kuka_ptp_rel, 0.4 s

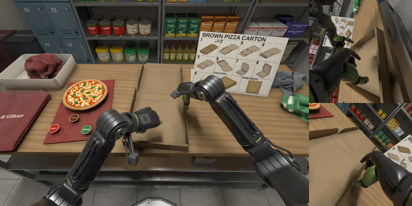R joints 37 26 -35 109 25 -84 30, 530 -124 95, 7 4 -100, 97 21 8, 46, tips 15 5 125, 15 88 125, 7 43 75, -10 40 66, -22 39 59. L joints 16 11 -33 128 20 -87 -28, 405 23 83, 38 8 -92, -39 92 -8, 44, tips 15 -6 125, 15 -88 125, 6 -43 74, -10 -41 66, -21 -39 60. Torso joints 431. Base. Head 0 49. Camera 100 -1 577, 66 0 -75, 0 -100 0

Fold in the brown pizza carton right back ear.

R: PTP_REL {A1 4.43, A2 -2.31, A3 0.65, A4 -10.55, A5 -3.46, A6 -1.35, A7 2.96}
R: GRIP(46.0)
L: PTP_REL {A1 10.61, A2 0.33, A3 -3.18, A4 -9.83, A5 7.29, A6 -2.55, A7 18.53}
L: GRIP(45.0)
